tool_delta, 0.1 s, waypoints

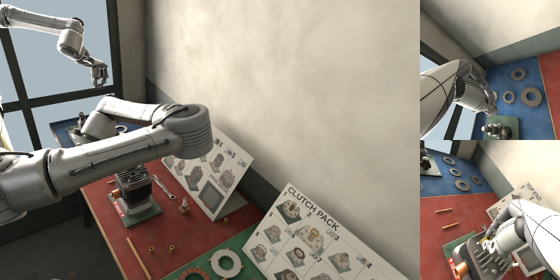R -245 692 802, 0 100 0, 35 0 94, 2, tips 16 38 134, 17 64 135, 7 48 69, -11 46 61. L -417 588 1164, 0 100 0, -40 0 -91, 0, tips 19 -45 122, 19 -58 123, 7 -47 74, -11 -45 65. Base. Camera 1757, 6 58 82, 99 -11 0

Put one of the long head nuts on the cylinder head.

R501501506500500501498t500504499i500495499m500499501r500500501 L500500500t500498499i500502500m500500500r499501501 B500499500
